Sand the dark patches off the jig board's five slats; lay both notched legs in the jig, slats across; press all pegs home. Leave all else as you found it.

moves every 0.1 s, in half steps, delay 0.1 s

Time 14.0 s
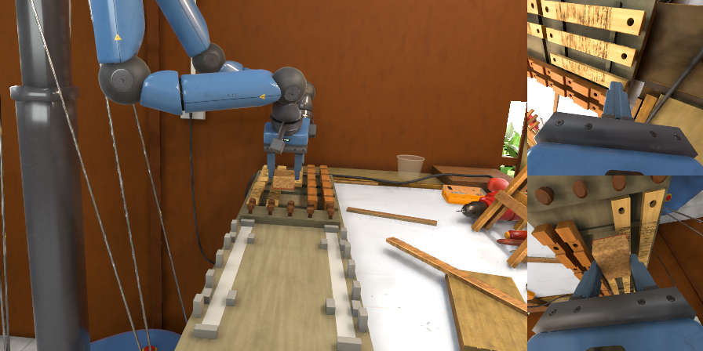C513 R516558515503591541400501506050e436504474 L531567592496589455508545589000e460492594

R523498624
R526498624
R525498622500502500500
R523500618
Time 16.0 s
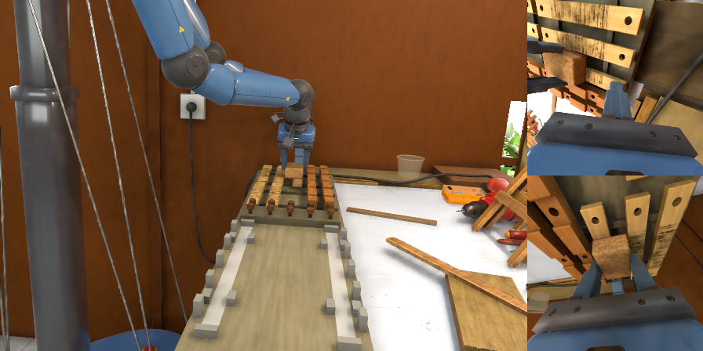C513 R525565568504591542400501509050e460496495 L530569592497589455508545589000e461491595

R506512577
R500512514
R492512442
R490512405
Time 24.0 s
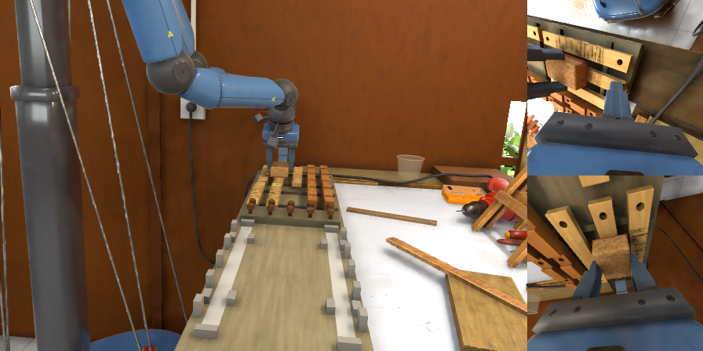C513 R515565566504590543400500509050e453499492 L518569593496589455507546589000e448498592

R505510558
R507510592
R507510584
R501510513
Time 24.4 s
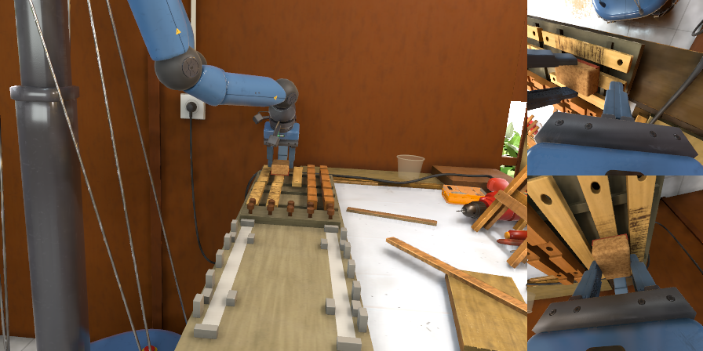C513 R516565577504590543400500509050e456497497 L518569593497589455507545589000e448498592

R493510438
R490510405
R490510408
R493510443
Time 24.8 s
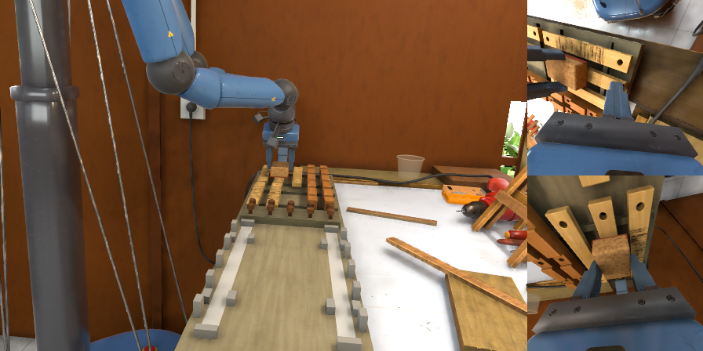C513 R515565566504590543400500509050e453499492 L518569593496589455507546589000e448498592

hold
hold
R503510538
R508510578
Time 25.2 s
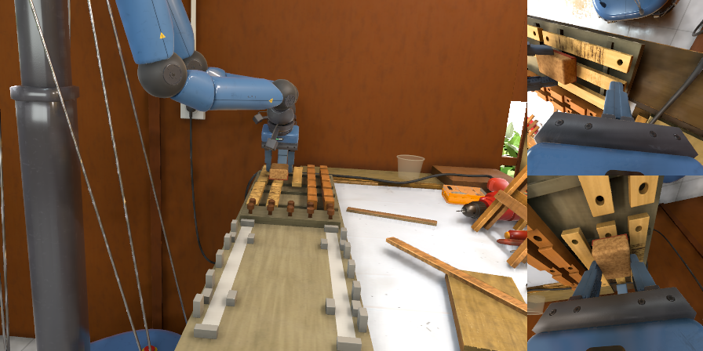C513 R515565562504590543400500509050e450501488 L518569593497589455507546589000e448498592

R510510595
R509510582
R500510514
R492510439
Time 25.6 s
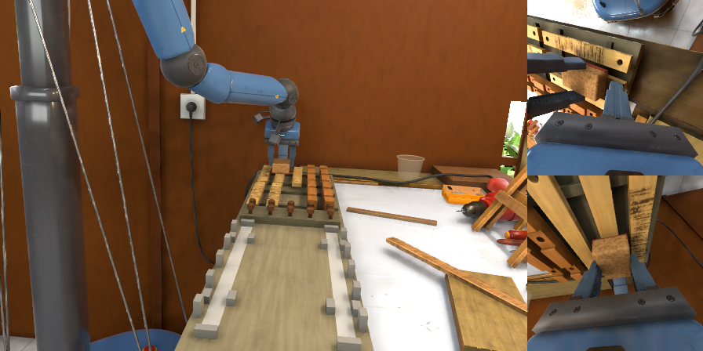C513 R516565580504591542400500509050e458496500 L518569593496589454507546589000e448498592

R489510403
R490510408
R495510445
R499510482
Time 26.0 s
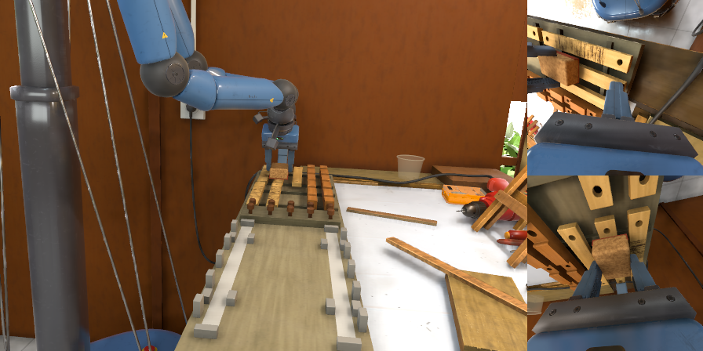C513 R514565562504590543400500509050e451500489 L518569593497589455507545589000e448498592

hold
hold
R493494501 L491494503
R481480507 L480482502
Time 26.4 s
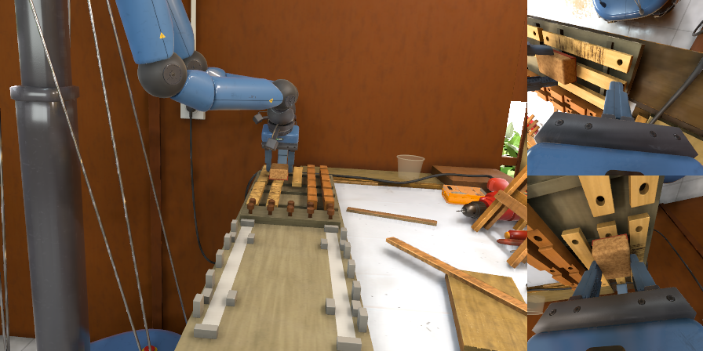C513 R514565561504590543400500509050e450501488 L517569593496589455507546589000e448498592

R465482519 L463486502
R450494525 L449496501
R457500521 L456500500
R476500512 L476500501
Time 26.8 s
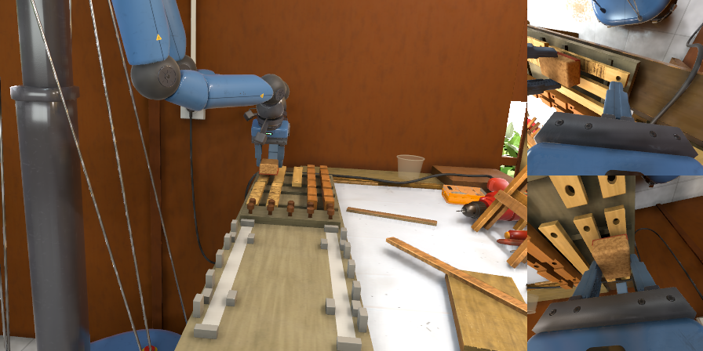C513 R506562565504591542400500509050e446502487 L509567593496589455507545589000e440501590

R491502505 L490502501
hold
hold
hold
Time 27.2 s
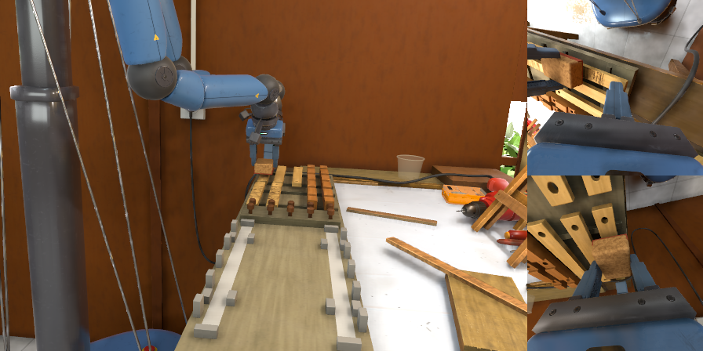C513 R504563566504591542400500509050e444502486 L507567594496589455507545589000e437501589

R499506499 L500504500
R499514499 L499510499
R500516500 L500512500
R501512504 L500512500
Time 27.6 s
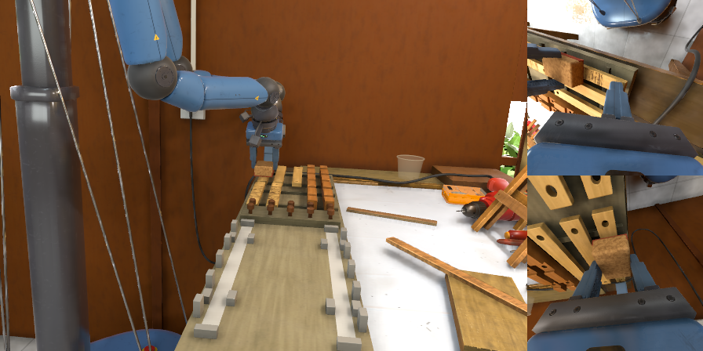C513 R504565566504591542400500509050e445502486 L507568593496589455508545589000e437501589

R501510521
R504510545
R508510572
R506510577
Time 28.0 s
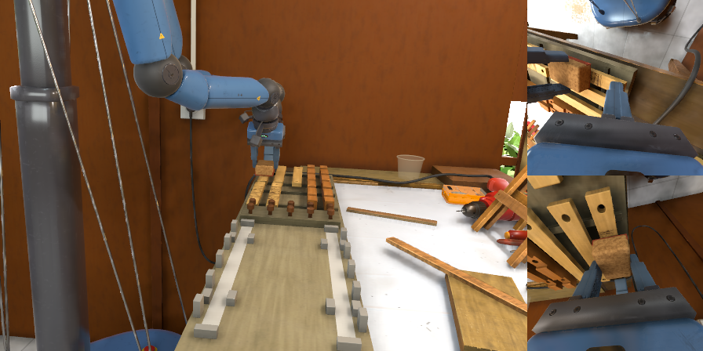C513 R505565573504590543400500509050e447501490 L507569593497589455508545589000e437501589

R500510514
R493510440
R490510405
R490510413
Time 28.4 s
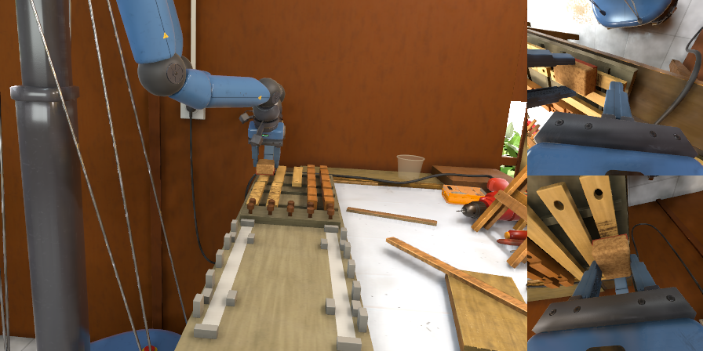C513 R505565571504590543400500509050e448500491 L507569594496589454508546589000e437501589

R496510484
R505510558 L501506501
R507510592
R506510582
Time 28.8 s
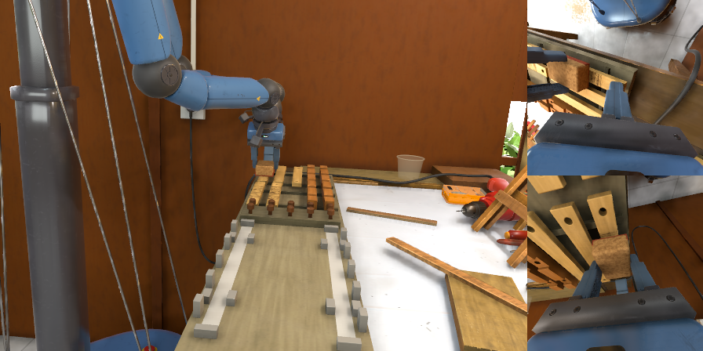C513 R505565573504590543400500509050e447501489 L507569593497589455508545589000e437501589

R500510514
R493510440
R490510405
R491510415
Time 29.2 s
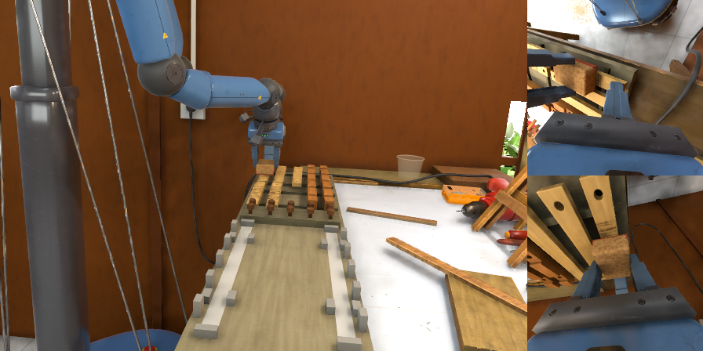C513 R505565571504590543400500509050e448500491 L507569593496589454508546588000e437501589

R496510484
R504510560
R509510594
R507510584
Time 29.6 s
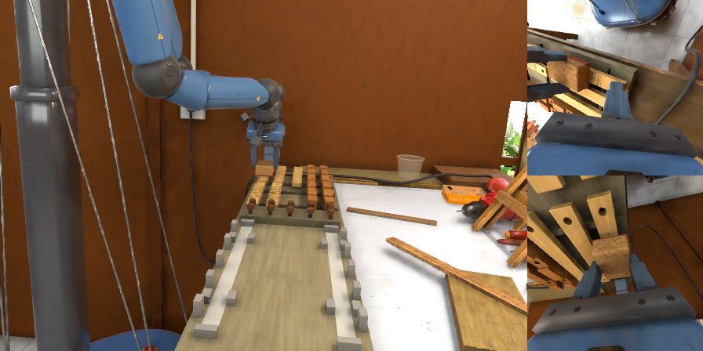C513 R505565573504590543400500509050e447501489 L507569593496589455508545589000e438501589

R498510513
R492510439
R490510405
R491510415
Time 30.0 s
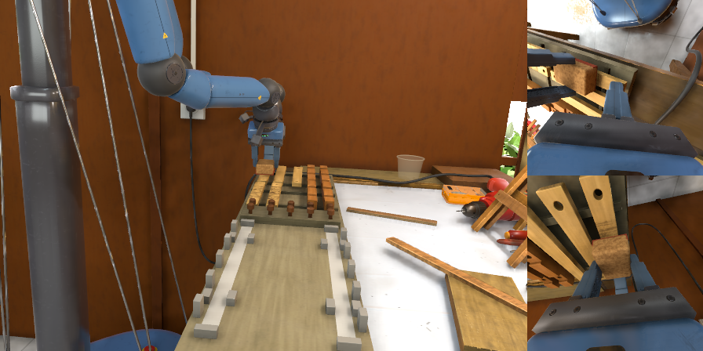C513 R505565571504590543400500509050e448500491 L507569593496589454508546588000e437501589

R499510484
R505510558
R507510592
R505510584
